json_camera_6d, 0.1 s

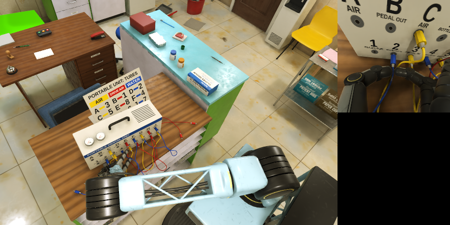R -352 316 1307, -39 -25 88, 85 -47 24, 4, tips 0 -16 157, 30 125 157, 0 11 159, -30 120 161. Base. Camera 1303, 9 -59 -80
{"arm": {"position": [-0.352, 0.316, 1.307], "rotation": [-0.359, -0.845, -0.397, 0.846, -0.474, 0.244], "gripper": 0.004, "thumb": [0.000, -0.016, 0.157], "index": [0.030, 0.125, 0.157], "middle": [0.000, 0.011, 0.159], "ring": [-0.030, 0.120, 0.161]}, "base": [0.000, 0.000, 0.000]}

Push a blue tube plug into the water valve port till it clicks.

{"arm": {"position": [-0.354, 0.312, 1.310], "rotation": [-0.360, -0.844, -0.397, 0.846, -0.475, 0.244], "gripper": 0.006, "thumb": [0.000, -0.015, 0.158], "index": [0.030, 0.125, 0.157], "middle": [0.000, 0.013, 0.160], "ring": [-0.030, 0.124, 0.157]}, "base": [0.000, 0.000, 0.000]}
